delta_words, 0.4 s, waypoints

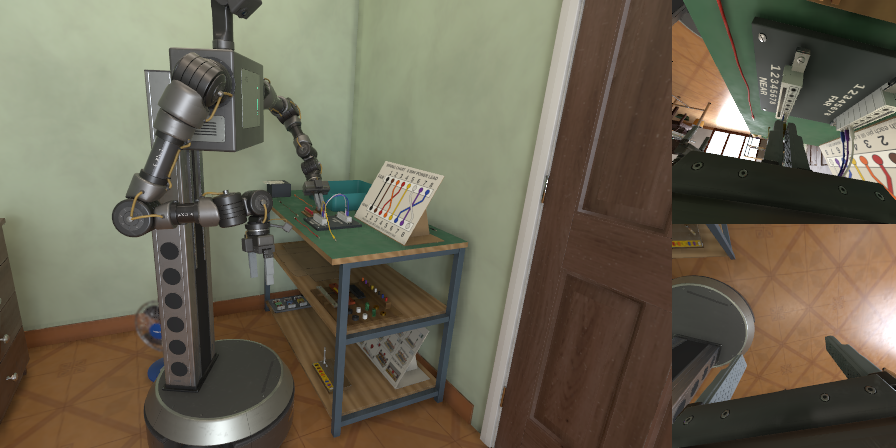R -189 461 1001, 10 98 -20, 52 -22 -82, 110. L -47 408 1623, 26 73 -63, 92 0 39, 5. Base. Camera 1265, 1 28 96, 100 -5 0

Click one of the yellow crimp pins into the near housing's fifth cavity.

R right 0 L right 1 down 9 near 1 close 5 B500500500
